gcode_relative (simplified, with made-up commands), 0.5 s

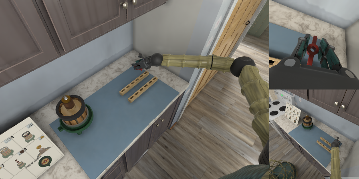R 935 -491 105, 76 1 -65, 2 -100 1, 35. Base. Camera 336 187 923, 42 -46 -78, -74 -68 0

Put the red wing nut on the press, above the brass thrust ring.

G91 G1 X-4.5 Y99.0 Z47.1 A-0.1 B-0.3 C1.9 S25.2
